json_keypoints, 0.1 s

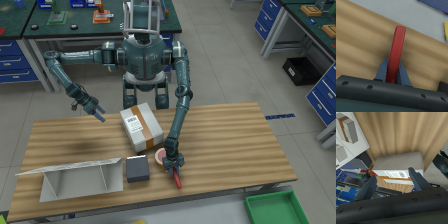R 425 -243 190, 21 58 -78, -92 -14 -36, 80. L 726 147 19, 44 11 -89, 23 -97 0, 22. Base. Camera 1169 9 1167, -61 10 -79, 9 99 5
{"right": {"points": [399.2, -313.4, 284.2, 470.8, -236.2, 207.9, 378.5, -250.6, 172.2]}, "left": {"points": [672.9, 133.7, 126.4, 730.8, 126.3, 19.5, 721.1, 166.9, 19.5]}, "base": [0.0, 0.0, 0.000]}

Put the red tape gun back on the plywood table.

{"right": {"points": [398.9, -313.4, 284.3, 470.5, -236.2, 208.1, 378.2, -250.6, 172.4]}, "left": {"points": [671.6, 133.3, 125.4, 733.4, 109.7, 18.4, 715.9, 182.5, 18.5]}, "base": [-0.3, 0.0, 0.000]}
